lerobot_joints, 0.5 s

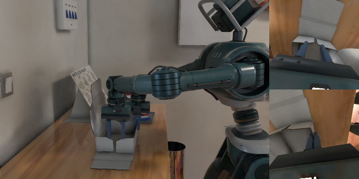R joints 66 27 -77 102 -112 95 -17, 431 -74 51, 2 1 -100, -100 3 -2, 3. L joints 87 28 -97 85 -92 81 -34, 507 113 77, 0 -1 -100, 100 -4 0, 43. Torso joints 433. Base. Camera 387 1220 480, 4 -98 -19, -100 -5 1
{"right_j1.pos": 65.6, "right_j2.pos": 27.2, "right_j3.pos": -76.7, "right_j4.pos": 101.8, "right_j5.pos": -111.9, "right_j6.pos": 94.7, "right_j7.pos": -17.2, "right_grip.pos": 2, "left_j1.pos": 86.7, "left_j2.pos": 27.8, "left_j3.pos": -96.8, "left_j4.pos": 85.5, "left_j5.pos": -92.1, "left_j6.pos": 81.1, "left_j7.pos": -34.2, "left_grip.pos": 39, "t1.pos": 433.2, "forward.pos": 0.0, "left.pos": 0.0, "turn_left.pos": 0.0}

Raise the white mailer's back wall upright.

{"right_j1.pos": 65.6, "right_j2.pos": 27.0, "right_j3.pos": -76.9, "right_j4.pos": 101.6, "right_j5.pos": -112.3, "right_j6.pos": 94.5, "right_j7.pos": -16.9, "right_grip.pos": 0, "left_j1.pos": 85.7, "left_j2.pos": 26.2, "left_j3.pos": -96.7, "left_j4.pos": 81.3, "left_j5.pos": -89.4, "left_j6.pos": 82.9, "left_j7.pos": -37.0, "left_grip.pos": 37, "t1.pos": 432.7, "forward.pos": -0.2, "left.pos": -0.2, "turn_left.pos": 0.0}
